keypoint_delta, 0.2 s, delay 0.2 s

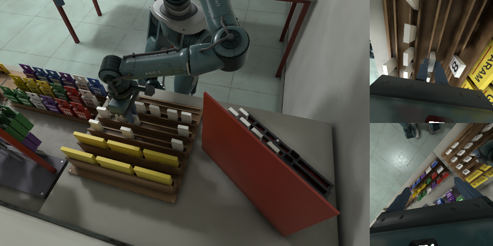R -390 320 655, 0 100 0, 65 0 -76, 110. L -203 623 440, 1 100 1, -29 1 -96, 17. Base. Camera 695, -4 84 55, 100 4 0

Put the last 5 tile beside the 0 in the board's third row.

L500500500505500516495500484 B500500500
